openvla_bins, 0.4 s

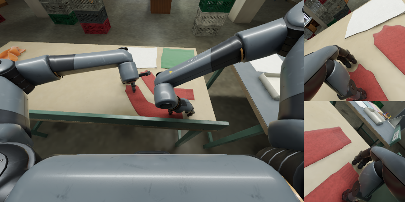R 141 55 539, 0 53 85, 97 -19 13, 70, tips 17 3 123, 27 90 125, 6 90 124, -16 90 121. L -129 -97 633, 0 52 85, 48 75 -46, 70, tips 16 -4 124, 28 -90 125, 6 -90 125, -16 -90 121. Base. Head 0 58. Camera 1302, 0 -53 -85

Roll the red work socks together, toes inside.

127 128 128 128 128 128 157 128 133 128 128 124 128 128 124 128 128 125 128 128 129 128 128 128 128 159 128 124 128 128 132 127 128 132 128 128 132 128 128 128 128 128 128
